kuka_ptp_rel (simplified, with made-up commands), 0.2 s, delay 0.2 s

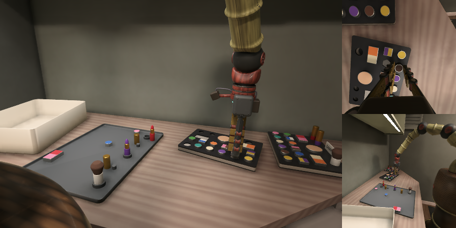R joints 15 48 21 71 0 39 68, 699 -174 52, 0 0 -100, -99 -12 0, 24. Torso joints 365. Base. Camera 80 -189 350, 89 34 -31, 37 -93 2

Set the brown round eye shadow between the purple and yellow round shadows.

PTP_REL {A1 0.03, A2 0.34, A3 0.08, A4 -0.20, A5 0.00, A6 -0.23, A7 -0.03}
GRIP(16.3)
